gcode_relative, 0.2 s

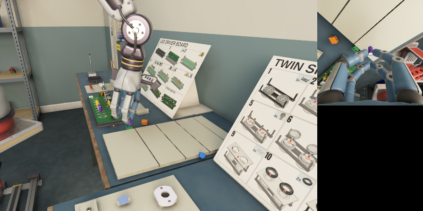R 456 -395 78, -5 21 -98, -100 -10 3, 7, tips 19 -10 146, 18 13 146, -18 5 146, -18 -6 146. Base. Camera -45 -692 339, 87 32 -37, 35 -94 0

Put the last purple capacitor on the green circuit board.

G91 G1 X7.6 Y19.5 Z-0.9 A-0.9 B1.7 C16.2 S0.0
